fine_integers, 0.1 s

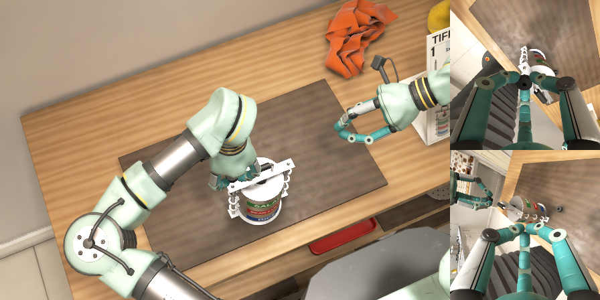R 440 -80 255, 21 79 -58, -15 -56 -82, 3, tips 0 -10 147, 8 5 146, -9 5 147. L 442 166 240, 0 0 -100, 100 -7 0, 19, tips 0 17 146, 15 -9 146, -16 -9 146. Base. Camera 61 313 1205, 41 -15 -90, -39 -92 -3
44015,-7953,25549,-21711,2892,-1476,318,0,-950,14655,835,479,14642,-851,452,14662,44162,16555,23992,22936,21432,6,1920,0,1654,14634,1505,-915,14597,-1610,-940,14645,0,0,0

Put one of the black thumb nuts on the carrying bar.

43978,-7929,25572,-21718,2892,-1482,323,0,-945,14657,808,498,14652,-839,428,14666,44141,16596,23651,22959,21449,24,441,0,1072,14369,803,-569,14274,-863,-508,14306,-4,-5,-1
